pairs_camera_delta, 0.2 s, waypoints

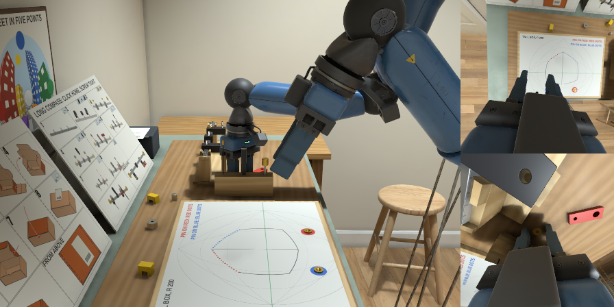R 25 69 1201, 1 95 32, 73 -22 64, 34. L 76 11 668, -46 81 36, 17 -32 93, 40. Base. Camera 475, -1 -95 -32

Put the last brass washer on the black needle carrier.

R: position x=+0 y=+0 z=+0 rotation rx=+0.0 ry=-0.1 rz=+0.1 grip=-34 | L: position x=+0 y=+0 z=+0 | base forward=+0 left=+0 turn_left=+0.0
